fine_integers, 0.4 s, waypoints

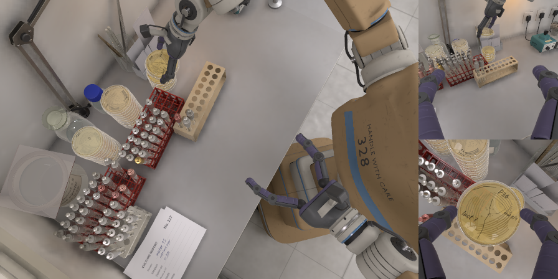R 537 -423 245, 46 -6 -88, -10 -99 1, 84, tips 0 -49 146, 0 51 147. L 346 -80 363, 43 -84 -33, -90 -44 -2, 120, tips 0 69 146, 0 -68 147. Camera 482 -27 905, -3 -23 -97, -97 24 -3
53662,-42308,24525,30142,-1556,7478,8414,0,-4938,14587,0,5136,14661,34601,-8006,36318,18308,-11502,13191,12014,0,6889,14624,0,-6785,14665

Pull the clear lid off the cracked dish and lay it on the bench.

47437,-30811,24868,30218,5521,7101,7000,0,-4552,14593,0,4535,14675,37534,-10916,28526,18952,-9842,14684,11981,0,6879,14629,0,-6830,14663
